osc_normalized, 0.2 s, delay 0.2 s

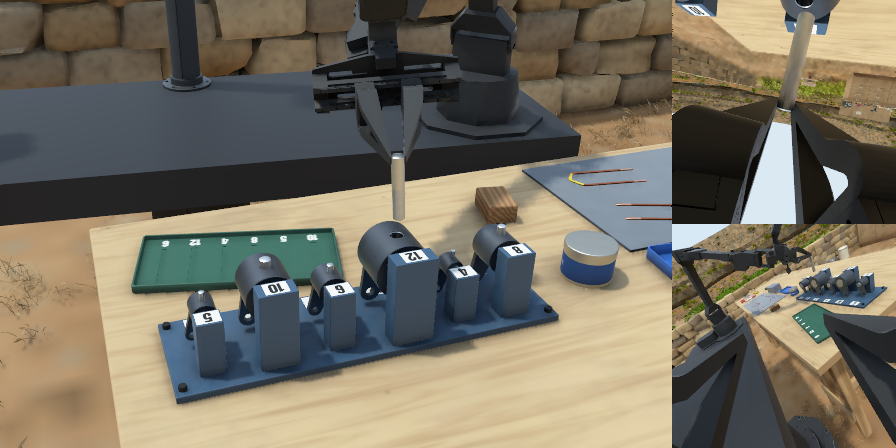R 262 -272 197, 36 93 -8, 91 -36 -20, 66. L 564 169 191, 92 -14 -36, 18 98 8, 12. Camera 1215 -41 480, -86 20 -48, 22 97 1

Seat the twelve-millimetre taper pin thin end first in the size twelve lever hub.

[0.000, 0.000, 0.000, 0.000, 0.000, 0.000, -1.00, 0.013, -0.002, -0.007, -0.009, -0.001, 0.003, 0.93]
